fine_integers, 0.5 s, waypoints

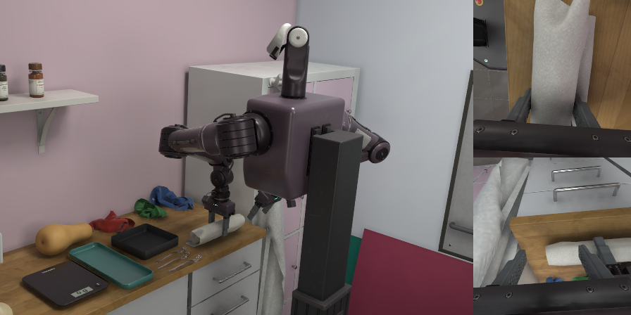R 291 -203 984, 50 0 -87, 0 100 0, 80. L 391 -95 916, 2 0 -100, 100 0 2, 55. Base. Camera -764 1255 1708, 60 -75 -27, -77 -64 6
29119,-20288,98386,-19,26160,-51,7962,39114,-9541,91588,22089,22106,258,5544,0,0,0

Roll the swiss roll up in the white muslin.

29083,-20312,98330,-19,26160,-52,7962,39246,-9467,94771,21928,21935,558,5273,11,-17,1
